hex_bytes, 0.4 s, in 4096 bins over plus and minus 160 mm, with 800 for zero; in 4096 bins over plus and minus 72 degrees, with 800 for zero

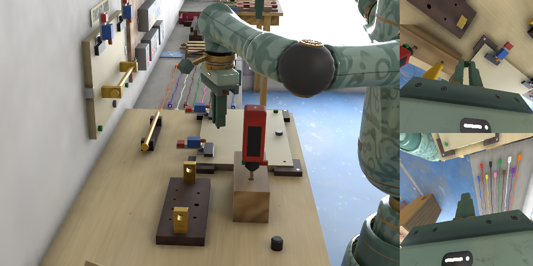R 177 316 1703, 0 100 -1, -100 0 6, 0. L 43 446 1163, 0 100 -1, -31 1 95, 13. Base. Camera 593, 0 38 92, 100 0 0

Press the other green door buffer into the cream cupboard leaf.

800800800800800800FFF3018F29A07FF805BB3E90800800800
